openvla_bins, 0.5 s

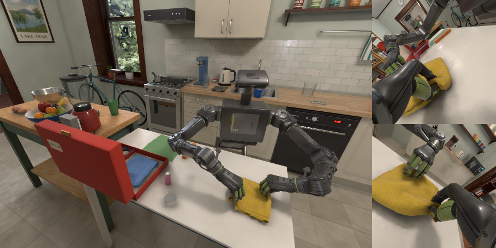R 220 315 737, 20 92 33, 85 0 -53, 1, tips 18 42 123, 21 60 126, 5 56 126, -13 49 122, -28 52 110. L 379 319 801, -34 74 58, 81 54 -22, 2, tips 15 -35 124, 21 -52 126, 6 -52 126, -13 -45 120, -28 -49 109. Base. Camera 1469, 1 -89 -45

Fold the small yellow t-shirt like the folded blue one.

133 120 121 123 131 122 0 128 128 128 128 128 128 128 127 127 128 128 128 128 128 128 128 128 128 128 128 128 0 128 128 128 128 128 128 128 128 128 128 128 128 128 128 128 128 128 128
